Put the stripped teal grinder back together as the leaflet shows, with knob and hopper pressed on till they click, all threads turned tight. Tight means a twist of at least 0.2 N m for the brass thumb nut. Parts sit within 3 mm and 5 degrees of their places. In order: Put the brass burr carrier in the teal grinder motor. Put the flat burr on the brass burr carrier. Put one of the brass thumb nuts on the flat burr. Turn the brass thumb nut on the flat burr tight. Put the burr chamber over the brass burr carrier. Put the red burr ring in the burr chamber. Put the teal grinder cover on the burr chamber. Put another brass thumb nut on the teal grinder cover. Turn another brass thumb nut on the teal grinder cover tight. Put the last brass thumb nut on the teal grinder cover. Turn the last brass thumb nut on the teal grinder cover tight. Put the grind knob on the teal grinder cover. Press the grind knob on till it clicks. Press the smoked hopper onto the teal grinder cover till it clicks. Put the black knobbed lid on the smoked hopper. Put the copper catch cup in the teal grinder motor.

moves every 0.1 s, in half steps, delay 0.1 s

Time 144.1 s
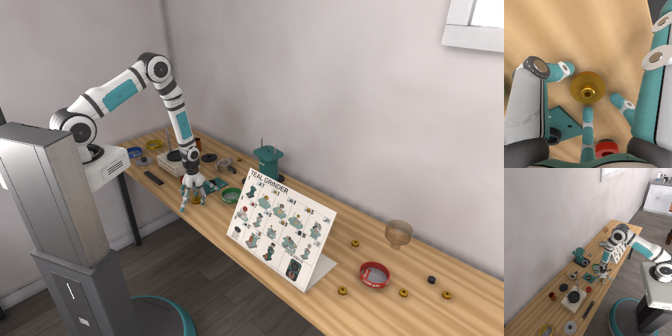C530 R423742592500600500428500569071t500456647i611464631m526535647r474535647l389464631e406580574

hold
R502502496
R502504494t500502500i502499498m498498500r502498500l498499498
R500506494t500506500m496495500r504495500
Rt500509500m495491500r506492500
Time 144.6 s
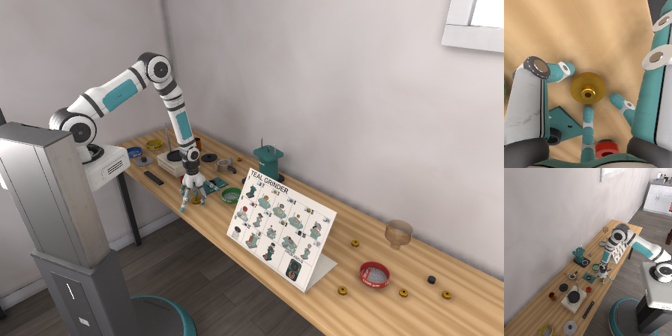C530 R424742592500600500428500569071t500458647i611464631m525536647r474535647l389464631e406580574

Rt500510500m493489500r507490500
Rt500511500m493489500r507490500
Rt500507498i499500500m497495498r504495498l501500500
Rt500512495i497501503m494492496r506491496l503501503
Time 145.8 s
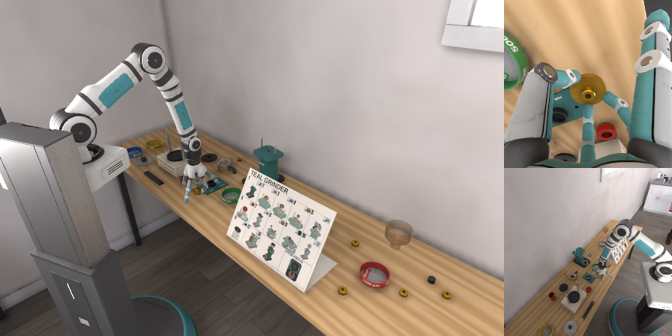C530 R428728595500600500424500564046t500470646i600467640m519526646r482526646l400467640e403571571

R558414543500484500500
R554416546500484500500
R546426545500486500500
R539440542500488500500
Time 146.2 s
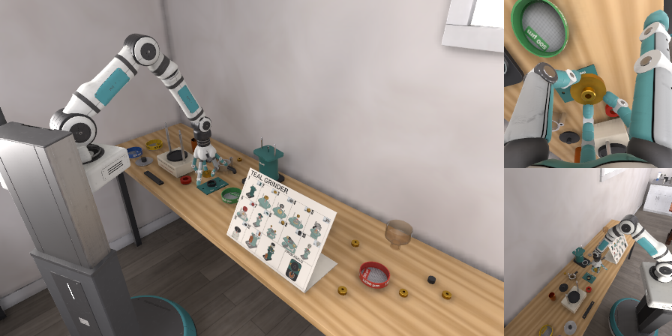C530 R440710605500600500416500555046t500470646i600467640m519526646r482526646l400467640e400563567

R529456534500490500500
R521468524500494500500
R511482511
hold
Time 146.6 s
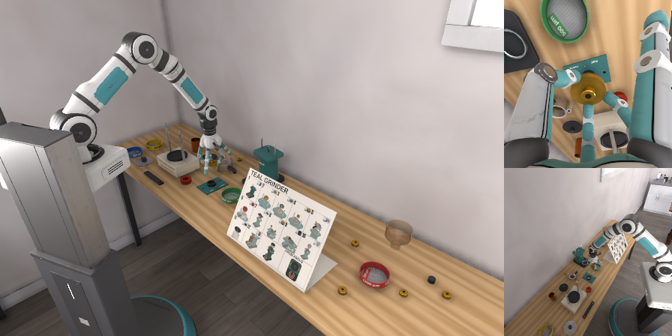C530 R446702612500600500413500550046t500470646i600467640m519526646r482526646l400467640e398561566

hold
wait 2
B503501500
B510503500
B521505500
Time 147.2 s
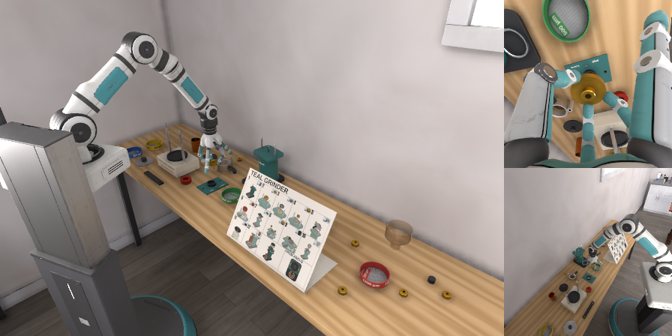C530 R446702612500600500413500550046t500470646i600467640m519526646r482526646l400467640e398561567

B531507500
B538509500
B541511500
B541511500
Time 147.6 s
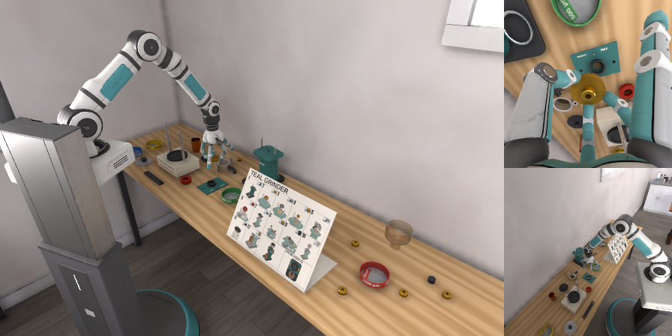C530 R448702624500600500413500550046t500470646i600467640m519526646r482526646l400467640e401561579

B537509500
B530507500
B521505500
B511503500
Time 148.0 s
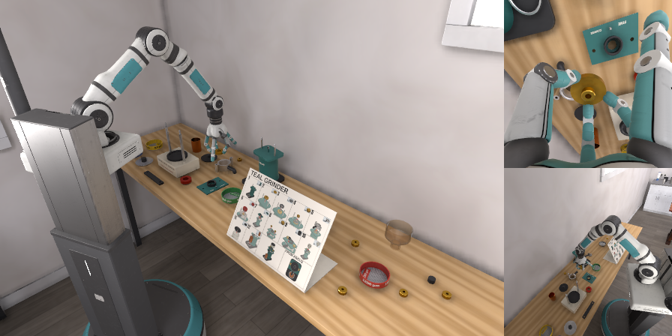C530 R450702641500600500413500550046t500470646i600467640m519526646r482526646l400467640e403561595

hold
hold
hold
hold
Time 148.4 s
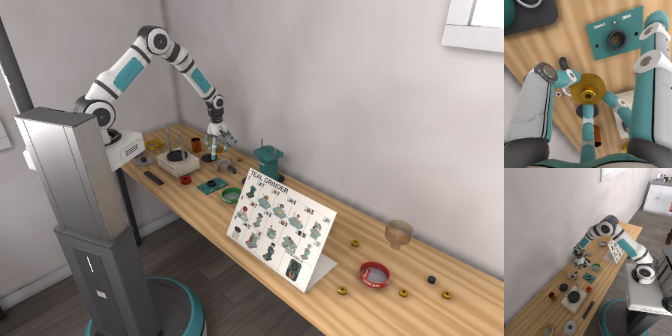C530 R450702643500600500413500550046t500470646i600467640m519526646r482526646l400467640e403561598

hold
hold
hold
hold
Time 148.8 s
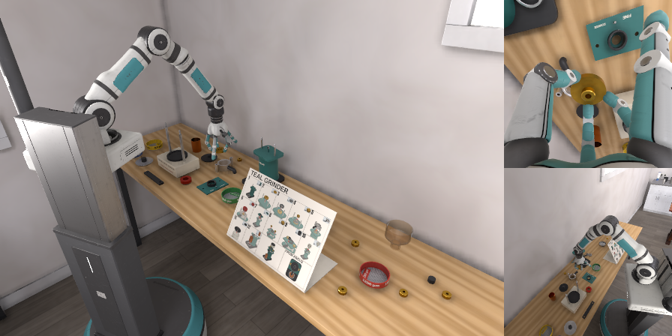C530 R451702644500600500413500550046t500470646i600467640m519526646r482526646l400467640e403561598

R499498497
R498508499e500512500
R498524499e500528500
R499540497e501542503
R501548498e505548504
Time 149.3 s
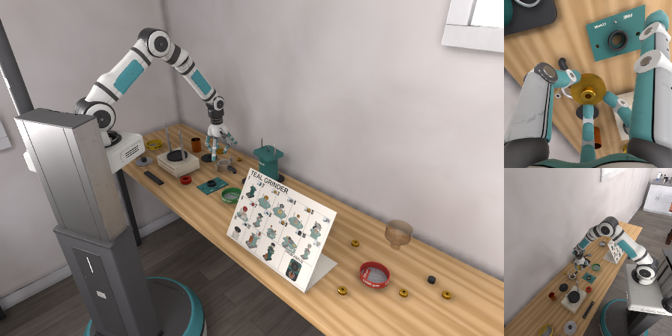C530 R451706643500600500413500550046t500470646i600467640m519526646r482526646l400467640e404566598

R501544498e503546503
R498538499e500542500
R498538499e500542500
R499536497e500542500
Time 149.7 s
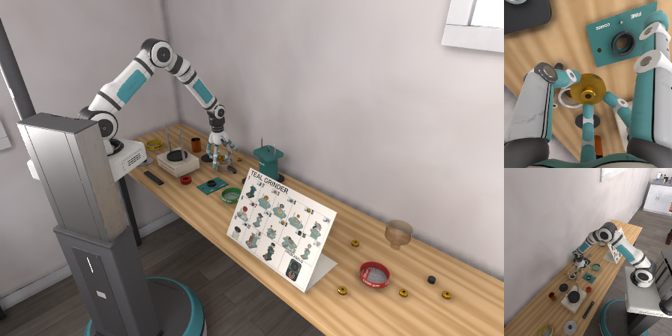C530 R451716644500600500413500550046t500470646i600467640m519526646r482526646l400467640e404576599

R499536497e500540500
R499530497e498536499
R498518499e495526496
hold
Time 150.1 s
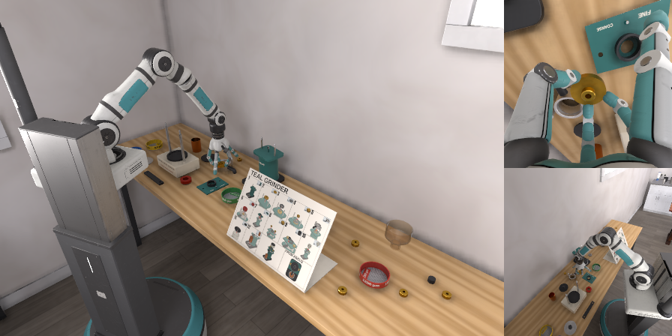C530 R451724643500600500413500550046t500470646i600467640m519526646r482526646l400467640e404582599

hold
hold
Rm494489496r509488494
hold
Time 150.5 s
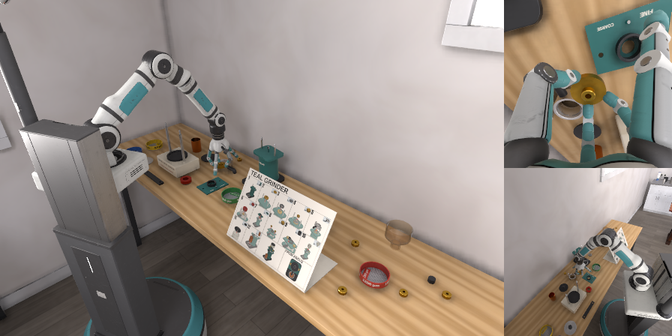C530 R451724643500600500413500550046t500470646i600467640m519526646r482526646l400467640e403583598

R506492496500498500500
R519480491500492500500
R535466484500486500500m492489495r507487494
R546452478500480500500
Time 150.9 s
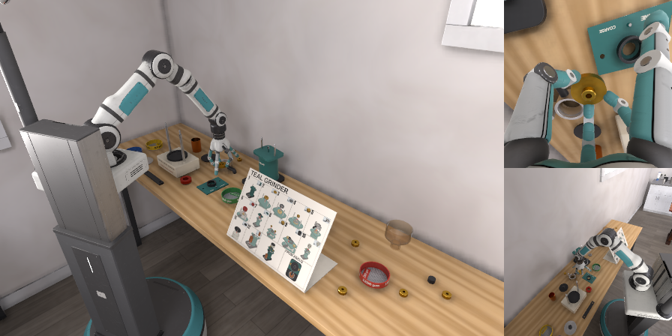C530 R453722642500600500411500546046t500470646i600467640m520526646r483526646l400467640e404582596

R556442475500476500500
R565434473500472500500
R573432474500470500500
R577434480500470500500
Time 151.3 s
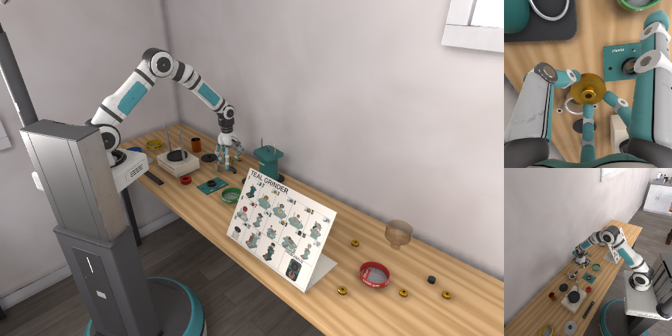C530 R464712638500600500405500531046t500470646i600467640m519526646r482526646l400467640e405580591

R580436485500470500500
R580434485500470500500
R583438489501470498500
R586448492501470498500
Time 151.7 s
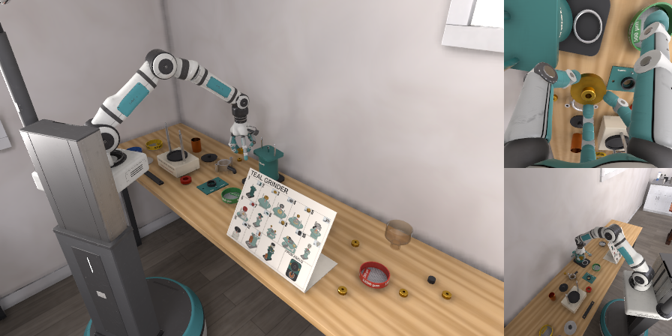C530 R482698635499600500400499509046t500470646i600467640m519526646r482526646l400467640e410581587

R589462500500472500500
R589476504500474500500
R578492506499478497500
R562500506499482497500
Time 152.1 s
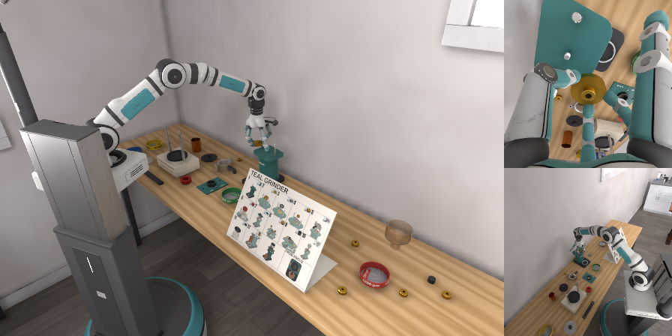C530 R504689634499600500401499485046t500470646i600467640m519526646r482526646l400467640e421596587

R541504506501486498500
R523510503
R508508501
R500502500
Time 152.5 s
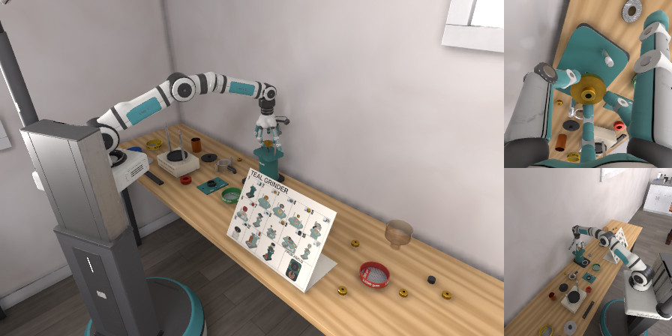C530 R512691636500600500403499477046t500470646i600467640m519526646r482526646l400467640e424605588

R496498498
hold
hold
hold
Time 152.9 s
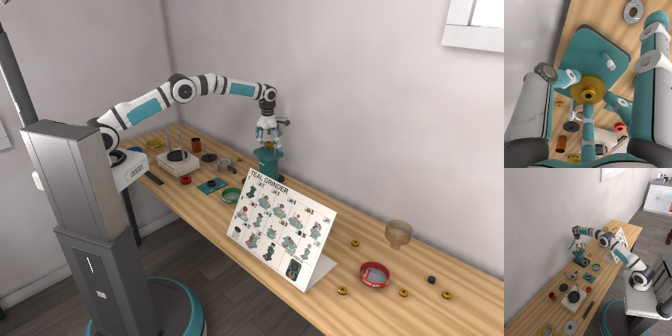C530 R512692636500600500403500477046t500470646i600467640m519526646r482526646l400467640e425605588

hold
hold
Rt500514494m492490495
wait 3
R497498501
R497502501
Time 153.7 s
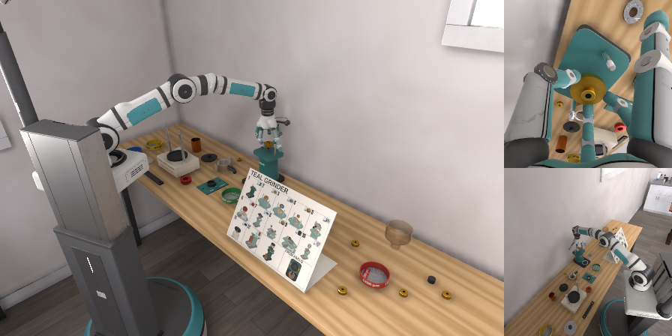C530 R512692636500600500403500477046t500470646i600467640m519526646r482525646l400467640e425605588

R498506499
R498508499
R498508499
R496506498
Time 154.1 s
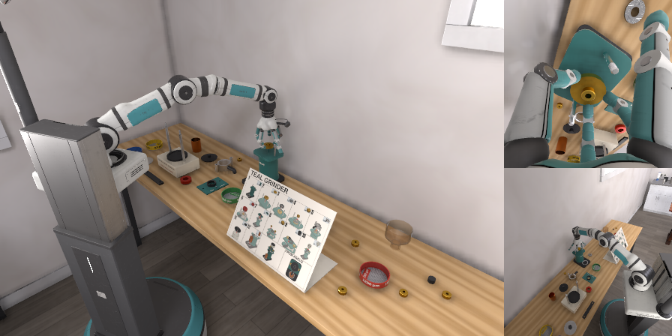C530 R512694636500600500403500477046t500470646i600467640m519526646r482525646l400467640e425607589

R496506498
R496506498
R496508498
R496508498
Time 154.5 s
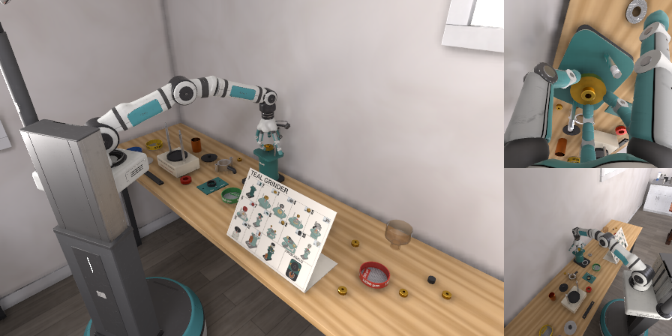C530 R512697636500600500403500477046t500470646i600467640m519526646r482525646l400467640e425608589

R496508498
R498508499
R498508499
R496508498
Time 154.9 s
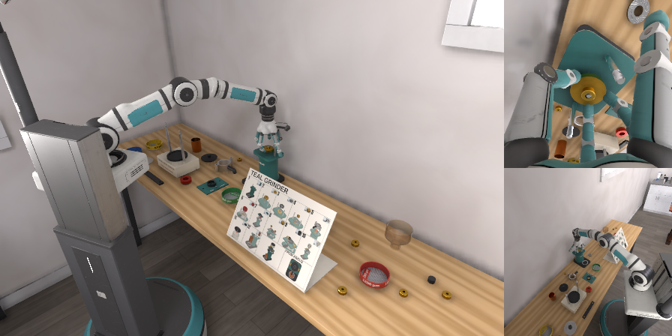C530 R512700636500600500403500477046t500470646i600467640m519526646r482525646l400467640e426609589

R496506498
R496506498
R498506499
R498504499
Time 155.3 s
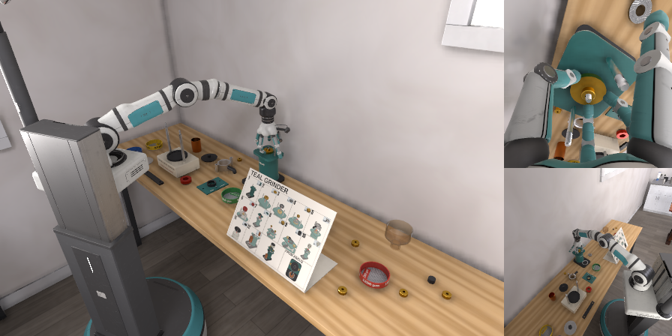C530 R512702636500600500403500477046t500470646i600467640m519526646r482525646l400467640e426610589

hold
hold
Rt500508497m496494497r505493497
R496498498t500501500m500499500r501499500
Rt500499500m500501500r500501500
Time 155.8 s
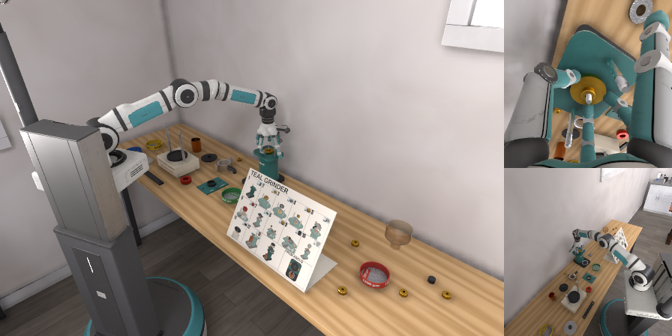C530 R512702636500600500403500477047t500469646i600467640m519526646r482526646l400467640e426610589

Rm500501500r499501500
R498498499t500500499m500501500
Rt500499500m501501500r499501500
Rt500496500m502504500r497503500
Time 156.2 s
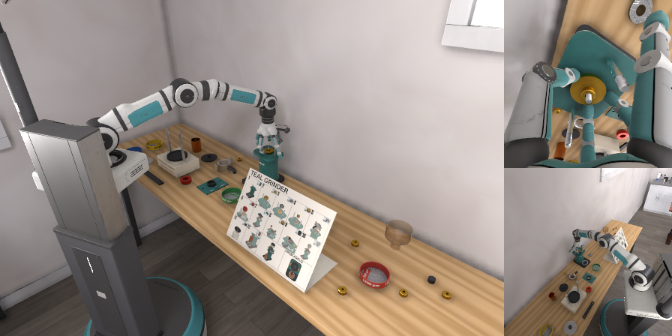C530 R512702636500600500403500477050t500467646i600467640m520527646r481527646l400467640e426610589

Rm503504500r497504500
Rt500498500
R497494497
R497480497m501502500r499502500
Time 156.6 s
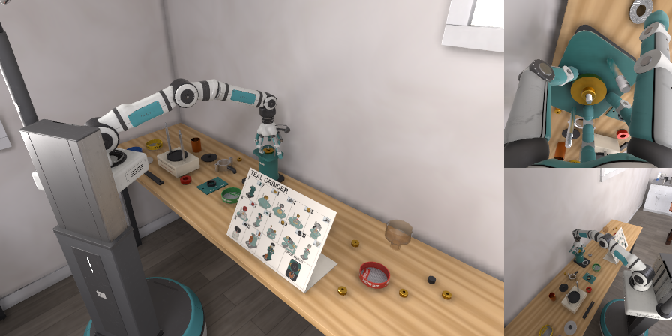C530 R512702636500600500403500477058t500464646i600467640m522531646r478530646l400467640e426610589

R496460498t500499500i504499497m500499500r499500500l496499497
R491446496500508500500i506498495m500499500l494498495
R484440491500518500500t500498500i509497492m500500501l491497493
R477434477500526500500
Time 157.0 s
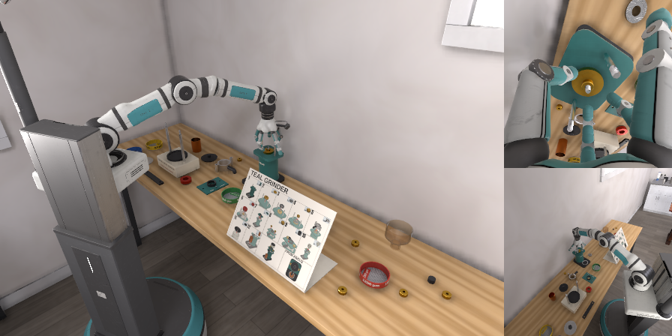C530 R511694635500600500402500482059t500463646i604466637m522531646r477531646l396466637e424603588

R470434464500532500500i507498494l493498494
R472442447500534500500r500500501
R480456438500534500500i503499497l497499497
R492474425500534500500
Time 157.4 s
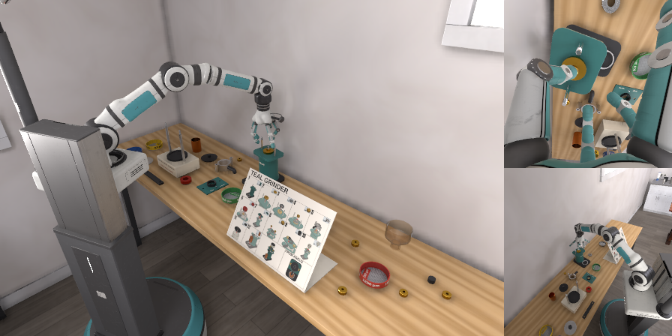C530 R507682628500600500400500502061t500462646i611464631m523531647r477531646l389464631e419590583

R503488419500534500500
R512506418499534502500
R521524424500534500500i501500500
R527542435500534500500
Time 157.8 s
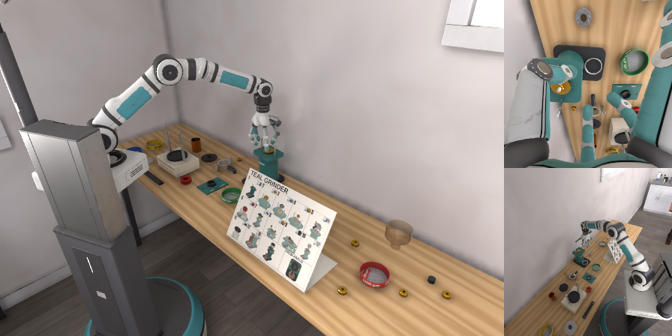C530 R507679612500600500404500528061t500462646i612464629m523531647r477531647l388463629e418583575

R531552446500534500500
R534560455498534499500
R533566462498536499500
R532570470500536500500
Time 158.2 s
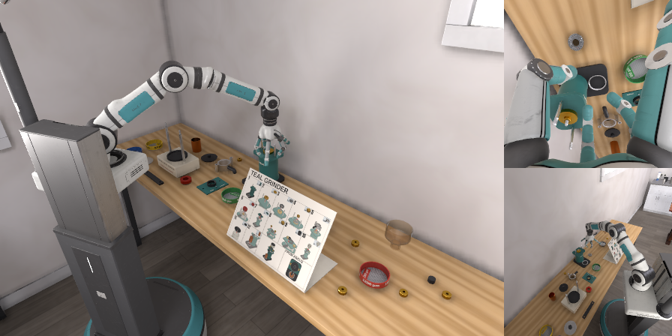C530 R514691600500600500414500551061t500462646i613463629m523531647r477531647l388463629e424590571

R531572478500534500500
R528576485501534498500
R523578492501536498500
R517580501501536498500
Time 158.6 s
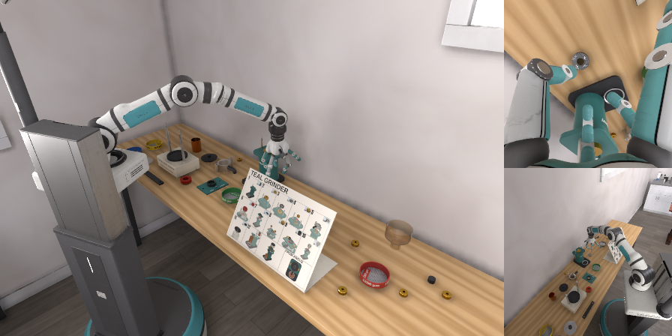C530 R521707595500600500431500572061t500462646i613463629m523531647r477531647l388463629e431604570

R512578507499534497500
R507574514498532499500
R504566517500528500500
R500552511501520498500
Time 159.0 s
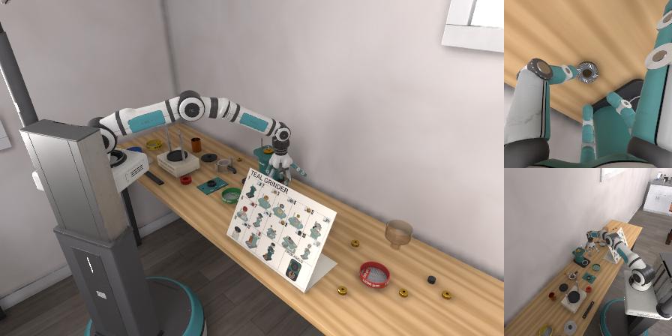C530 R525727597499600499454500589061t500462646i613463629m523531647r477531647l388463629e436623572

R498534506501512498500
R497516501501506498500
hold
hold
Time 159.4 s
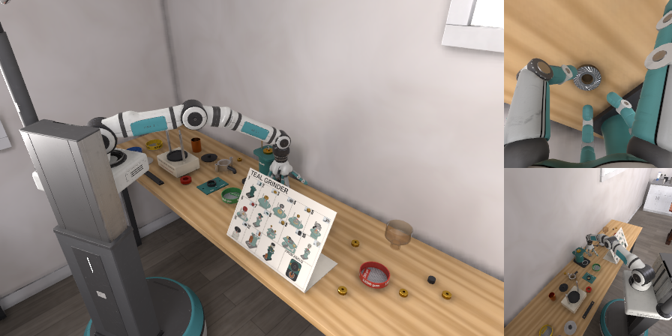C530 R525733598500600500462500592061t500462646i613463629m523531647r477531647l388463629e436627573

hold
R498518499
R499538497
R497546497
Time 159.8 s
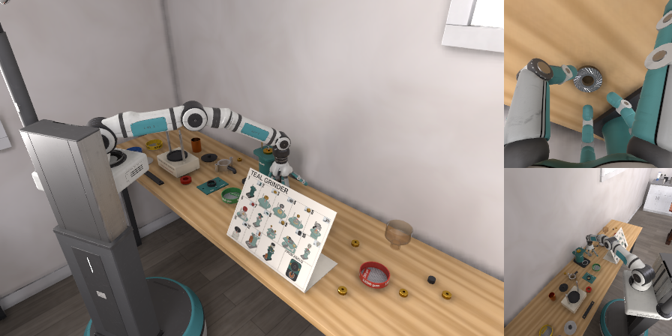C530 R525736598500600500462500592061t500462646i613463629m523531647r477531647l388463629e436628573

R499536497
R498520499
Rm499500500
Rt500503500m497497500r502497500
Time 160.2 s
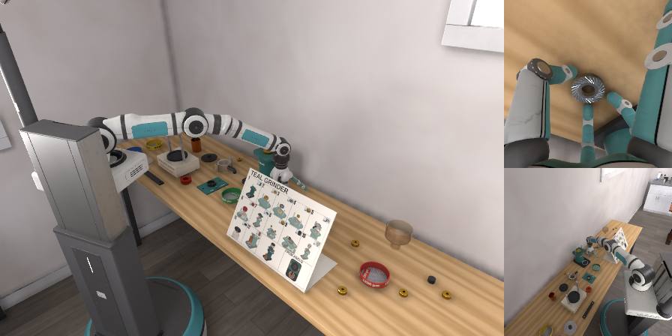C530 R526742598500600501462500592060t500462646i613463629m524531647r478530647l388463629e437636573

Rt500506500m495495500r503496500
Rt500509500m493492500
Rt500504500m496497500r503496500
Rt500499500m497497500r503496500
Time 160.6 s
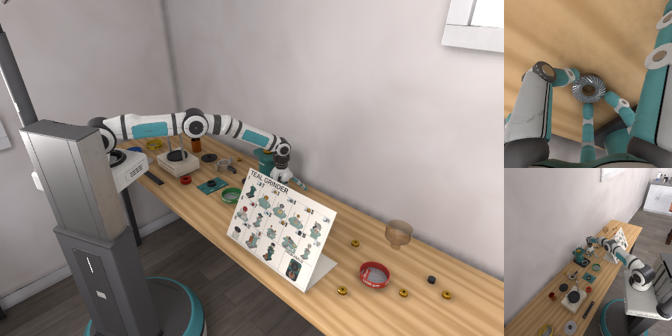C530 R526742598500600501462500592049t500468646i613463629m520527647r480527647l388463629e437636573

Rm500501500r503496500
Rt500504499m498498499r501498499
Rt500510497i497501503m495494497r504495497l504501504
Rt500515495i494502505m492490496r506491496l506502505
Rt500513495i493502506r507491496l506502505
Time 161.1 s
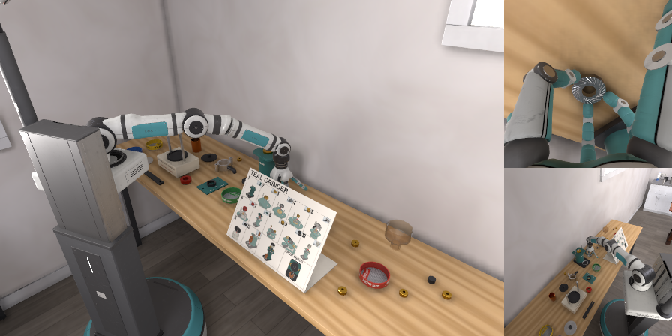C530 R526742598501600500462500592046t500470646i612464630m519526646r482525646l389464631e437636573

R494496498i494502505m493490496l506502505
R493482497i494502505r507491496l506502505
R492460494500506500500i494502505l506502505
R486440492500512500500i494502504l506502504
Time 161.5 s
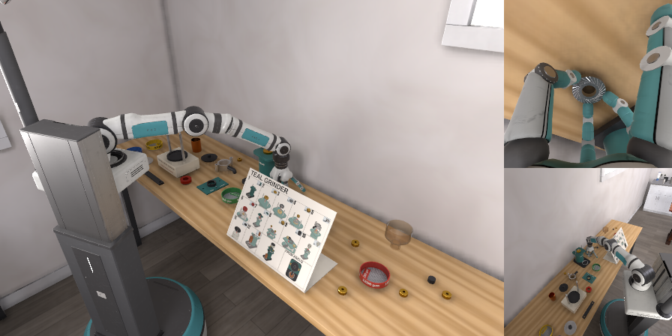C530 R525739597500600500463500593045t500470646i603467638m519525646r482524646l397467638e437631572

R479426489500518500500i497501502
R470414488500522500500
R465406490500526500500i497501502l504501502
R457404493500528500500m492490496l505502503
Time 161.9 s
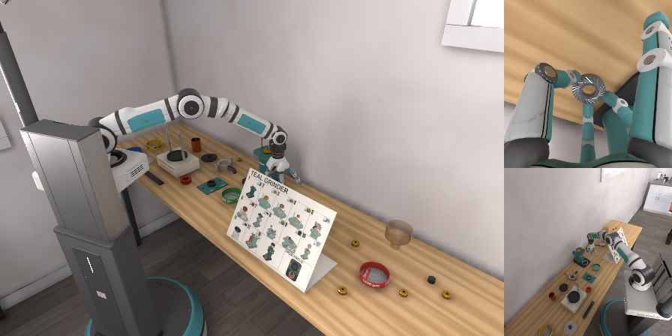C530 R520722595501600500479500598045t500470646i599468640m519525646r483524646l402468641e433609571

R451406504500528500500
R446408515499526502500r507492496l504502502
R447414530499526502500
R450420547499528502500
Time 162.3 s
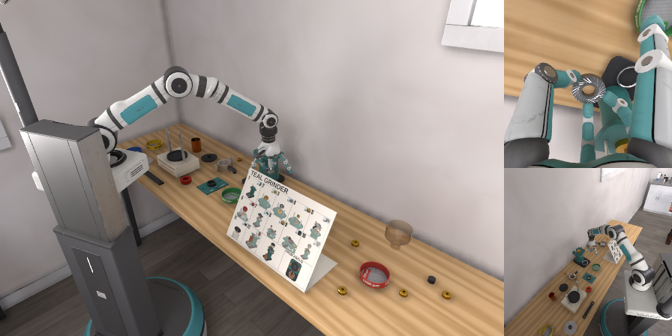C530 R509703598501600500499500600045t500470646i597469642m519525646r483524646l408470644e424590571

R460428561502528501500l503501501
R473434571502528501500
R489444578499526502500
R504458580499524502500
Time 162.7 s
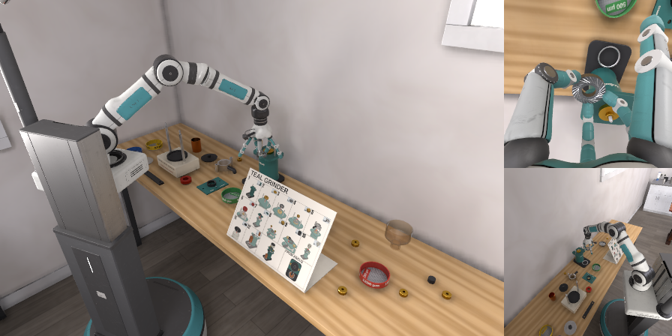C530 R503689613500600500520500598045t500470646i597469642m519525646r483524646l411471645e418584577

R515480580500524500500
R526496578502524501500
R530508569502520501500
R527518555501516498500
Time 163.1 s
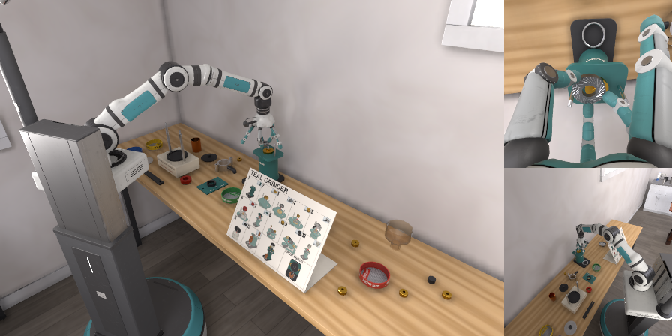C530 R509687630499600500537500593045t500470646i597469642m519525646r483524646l411472645e422596585

R519520538501514498500
R509520519
R504514506501504498500
hold
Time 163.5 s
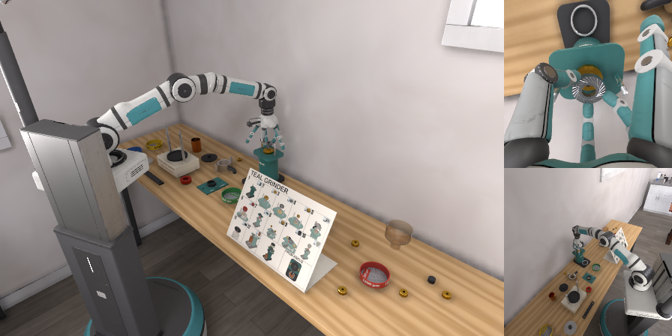C530 R512692635500600500543500590045t500470646i597469642m519525646r483524646l411472645e424604588

hold
hold
R498498499
R499500497
R499502497
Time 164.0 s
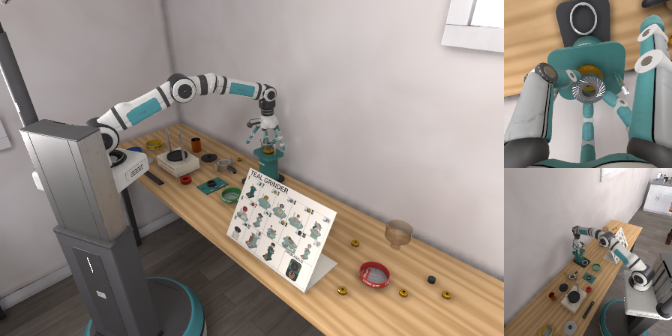C530 R512692636501600500543500590045t500470646i597469642m519525646r483524646l411472645e425605588

R498506499
R498508499
R496508498
R496508498
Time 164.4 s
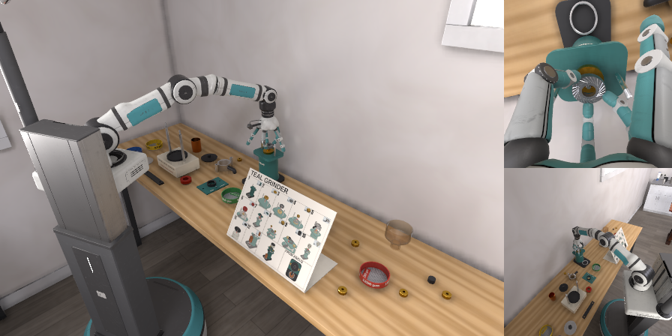C530 R512695636500600500543500590045t500470646i597469642m519525646r483524646l411472645e425606588

R496508498
R498508499i499500500m491490494r507493496
R498508499
R496508498
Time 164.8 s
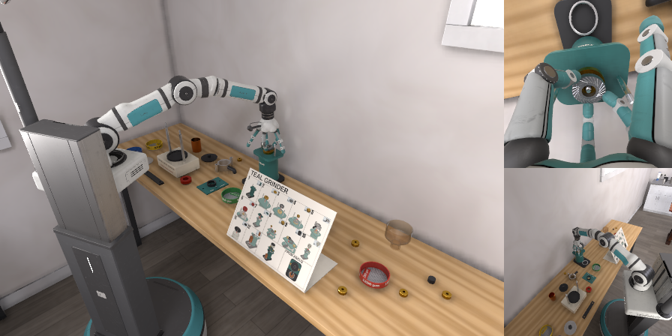C530 R512697636500600500543500590044t500470646i595469642m518525646r483524646l411472645e425608589

R496508498i497501501m492490495
R498508499
R498508499i496501502
R496504498i496501502
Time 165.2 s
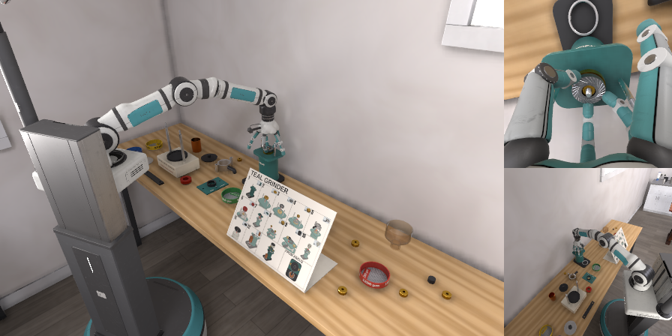C530 R512700636500600500543500590044t500470646i592470644m518525646r483524646l411472645e426609589

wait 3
Rt500507497m496494497r504496498
R496498498t500501500i501500500m500499500r500499500
Rt500499500m500501500r500501500
R498498499r500501500
Rt500499500m500501500r500501500
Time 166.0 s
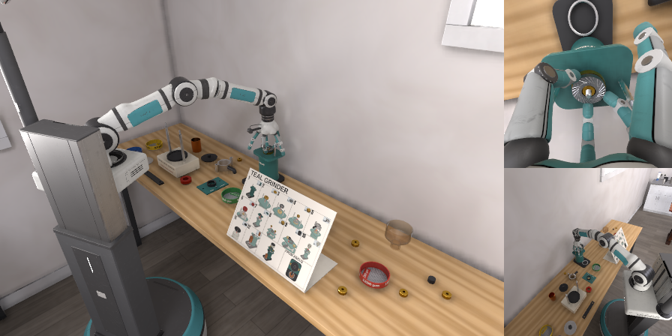C530 R512699636501600500543500590047t500469646i590471645m519526646r482525646l411472645e426609589

Ri499500500r499501500
Rt500497500m502503500r498503500
Rt500496500r498502500
Ri503499498m501502500l497499499
Ri513496493m501501500r499501500l488496493
